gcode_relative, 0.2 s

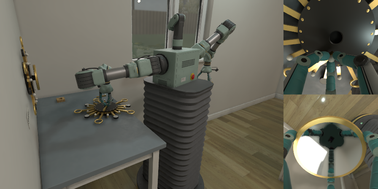R 65 -554 949, 0 0 -100, -1 100 0, 137, tips 0 -79 147, 65 38 148, -66 39 147. L 351 326 904, 0 0 -100, 50 -87 0, 9, tips 0 13 146, 10 -6 146, -11 -6 146. Base. Camera -628 970 1404, 66 -67 -35, -71 -70 1

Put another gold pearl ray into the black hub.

T1 G91 G1 X-0.2 Y-0.3 Z-0.2 A0.0 B0.0 C0.0 S122.1
T2 G91 G1 X30.9 Y-48.7 Z0.9 A0.2 B0.2 C-3.6 S0.0
